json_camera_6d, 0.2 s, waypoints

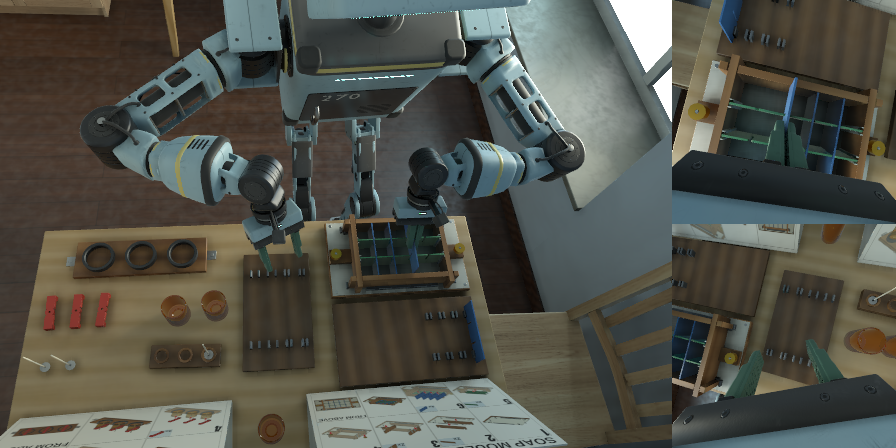R -113 72 1026, 12 74 66, -85 41 -31, 60. L 183 44 1152, -6 78 63, -99 4 -14, 2. Base. Camera 1914, 11 -45 -88
{"right": {"position": [-0.113, 0.072, 1.026], "rotation": [0.505, 0.525, -0.685, -0.855, 0.415, -0.312], "gripper": 0.060}, "left": {"position": [0.183, 0.044, 1.152], "rotation": [0.130, 0.629, -0.767, -0.990, 0.037, -0.138], "gripper": 0.002}, "base": [0.000, 0.000, 0.000]}

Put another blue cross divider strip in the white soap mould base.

{"right": {"position": [-0.113, 0.072, 1.026], "rotation": [0.505, 0.525, -0.685, -0.855, 0.414, -0.312], "gripper": 0.060}, "left": {"position": [0.183, 0.047, 1.157], "rotation": [0.131, 0.629, -0.766, -0.990, 0.037, -0.139], "gripper": 0.000}, "base": [0.000, 0.000, 0.000]}
